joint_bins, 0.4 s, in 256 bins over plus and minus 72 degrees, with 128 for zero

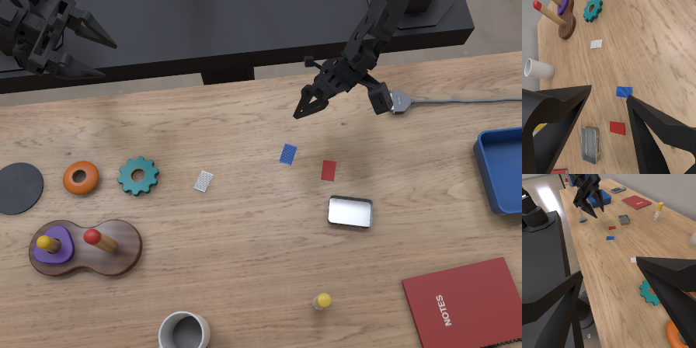R joints 32 -22 134 64 35 89, 306 -193 239, 29 79 -54, 96 -26 13, 66. L joints 34 5 119 49 26 44, 397 160 137, 30 -60 -74, -65 44 -62, 44. Camera 788 55 894, -34 1 -94, 11 99 -3

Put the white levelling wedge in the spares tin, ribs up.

128 128 128 128 128 128 255 146 157 85 68 142 141 170
